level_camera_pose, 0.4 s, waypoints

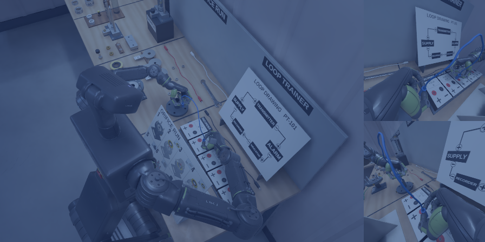R 94 1202 713, -67 68 31, 41 0 91, 3, tips 17 33 107, 20 56 108, 7 45 63, -10 43 56, -22 42 50. L 0 1168 889, 17 67 -72, -97 0 -23, 1, tips 16 -35 105, 20 -58 107, 7 -45 63, -10 -44 56, -22 -42 51. Base. Camera 1294, 0 82 57, 100 1 0
R523801428433568531541500591003t500500500i500500500m500500500r500500500l500500500 L500792472517567428403500477001t500500500i500500500m500500500r500500500l500500500 B500500500

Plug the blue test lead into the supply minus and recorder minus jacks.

R524802428431565531541499591000t501507495i501487491 L500792472517567428403500477000t501491497i501510493
